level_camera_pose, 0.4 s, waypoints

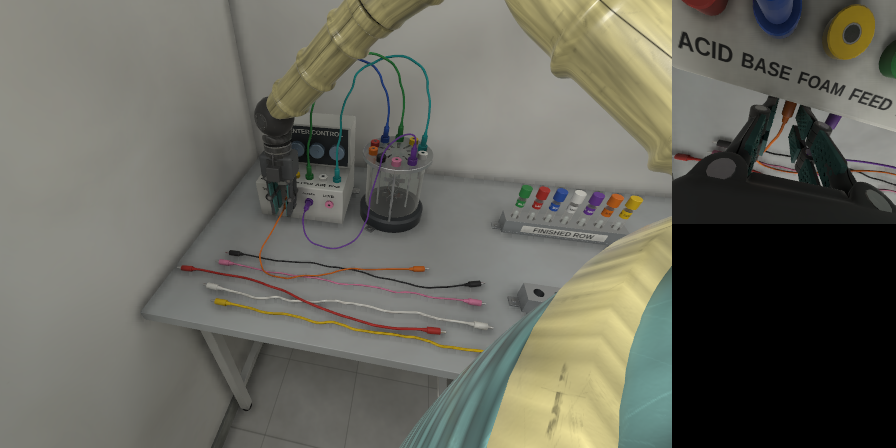R -141 522 680, -2 100 -6, 98 0 -21, 26. Base. Camera 602, -1 66 75, 100 1 0
R465630420498600494598500479026 B500500500

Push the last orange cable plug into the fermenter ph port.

R465626419498600494598500479026
